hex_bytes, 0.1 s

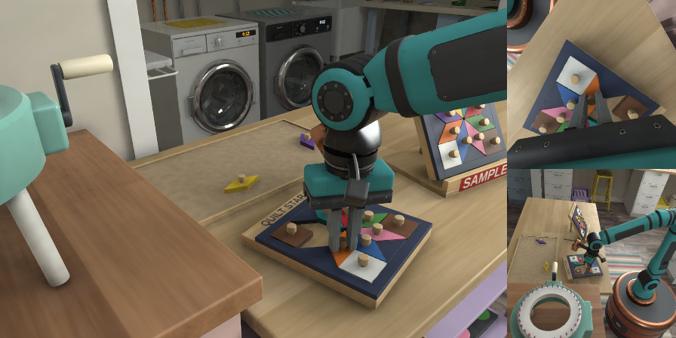R 119 375 488, 0 100 0, -99 1 -12, 15. Base. Camera 418, -1 46 89, 100 3 0

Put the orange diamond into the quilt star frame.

800800800800800800BD6800800800
